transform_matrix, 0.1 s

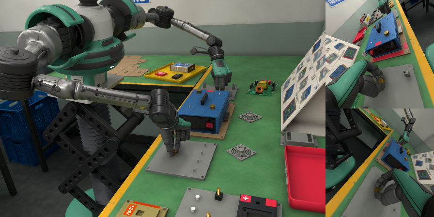R 414 -242 25, 0 0 -100, 2 100 0, 9, tips 16 35 124, 24 58 125, 7 59 126, -10 43 56, -22 42 51. L 465 262 26, 0 1 -100, -44 90 1, 9, tips 14 -35 124, 24 -59 125, 7 -60 125, -10 -43 56, -22 -41 51. Base. Camera 670 -931 492, -34 85 -41, 94 34 -8
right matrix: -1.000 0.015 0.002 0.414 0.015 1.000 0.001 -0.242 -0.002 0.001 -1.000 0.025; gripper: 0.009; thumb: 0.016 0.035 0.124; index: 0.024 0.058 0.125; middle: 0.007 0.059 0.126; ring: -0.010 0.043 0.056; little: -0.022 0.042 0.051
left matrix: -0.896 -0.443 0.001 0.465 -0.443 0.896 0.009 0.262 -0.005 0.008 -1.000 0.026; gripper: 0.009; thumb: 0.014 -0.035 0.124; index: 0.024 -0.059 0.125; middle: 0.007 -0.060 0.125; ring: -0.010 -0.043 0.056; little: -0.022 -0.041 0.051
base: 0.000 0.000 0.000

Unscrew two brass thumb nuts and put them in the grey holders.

right matrix: -1.000 0.014 0.003 0.414 0.014 1.000 0.001 -0.243 -0.003 0.001 -1.000 0.025; gripper: 0.000; thumb: 0.019 0.060 0.114; index: 0.022 0.047 0.120; middle: 0.006 0.045 0.119; little: -0.021 0.041 0.052
left matrix: -0.917 -0.400 0.007 0.464 -0.400 0.916 0.015 0.262 -0.013 0.010 -1.000 0.022; gripper: 0.000; thumb: 0.017 -0.059 0.114; index: 0.022 -0.049 0.121; middle: 0.006 -0.045 0.117; ring: -0.010 -0.042 0.056; little: -0.021 -0.040 0.052
